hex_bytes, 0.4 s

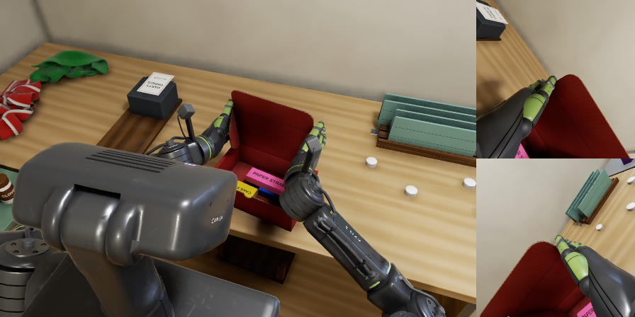R 96 610 683, -52 11 85, 84 26 48, 29, tips 56 104 74, 26 142 99, 4 153 102, -18 145 98, -37 126 82. L 27 612 716, 97 11 22, 24 -26 -93, 29, tips 57 -104 73, 27 -143 97, 4 -153 102, -16 -147 95, -39 -124 83. Base. Camera 1618, -1 71 71, 100 2 0

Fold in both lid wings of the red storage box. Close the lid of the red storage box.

6016C66949967E35ABB4F8008008007FE7F080F8008008008048107E27E680F7EA60992F69868F7D1A5AB1A7E380280D8008008008008008007FC80C8077F3809809800800800
